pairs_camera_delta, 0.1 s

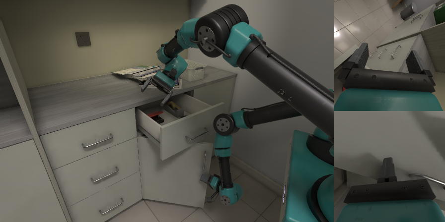R 217 403 1111, -75 -18 64, -42 -62 -67, 0. L -58 -67 800, -56 77 -32, -81 -58 1, 94. Camera 1269, 1 -88 -47

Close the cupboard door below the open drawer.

R: position x=+6 y=-22 z=+44 rotation rx=+5.0 ry=-4.1 rz=+3.5 | L: position x=+0 y=+0 z=+0
